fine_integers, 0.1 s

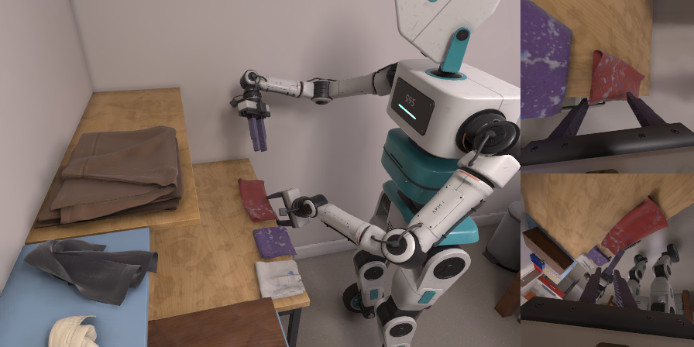R 528 -236 980, -11 64 -76, -70 -59 -40, 29. L 479 -138 765, 38 -69 -62, 29 -54 79, 91. Base. Camera 656 825 1575, -10 -83 -55, -99 10 3
52844,-23553,97990,-23212,9057,4771,2892,47906,-13841,76524,21809,5465,2723,9139,0,0,0

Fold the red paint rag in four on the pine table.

52675,-23452,98281,-22852,10145,5486,2892,47570,-13712,76725,21814,5470,2725,8571,-7,9,1
